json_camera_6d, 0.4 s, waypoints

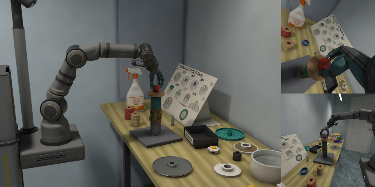R 76 -35 1690, 0 96 28, 61 -22 76, 44, tips 13 11 105, 18 68 105, 3 67 106. Base. Camera 722, 0 -96 -28
{"arm": {"position": [0.076, -0.035, 1.690], "rotation": [-0.792, -0.172, 0.586, 0.611, -0.217, 0.761], "gripper": 0.044, "thumb": [0.013, 0.011, 0.105], "index": [0.018, 0.068, 0.105], "middle": [0.003, 0.067, 0.106]}, "base": [0.000, 0.000, 0.000]}

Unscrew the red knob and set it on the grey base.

{"arm": {"position": [0.076, -0.035, 1.690], "rotation": [0.085, -0.282, 0.956, 0.996, 0.027, -0.081], "gripper": 0.048, "thumb": [0.013, 0.008, 0.105], "index": [0.018, 0.069, 0.105], "middle": [0.003, 0.070, 0.105]}, "base": [0.000, 0.000, -0.001]}
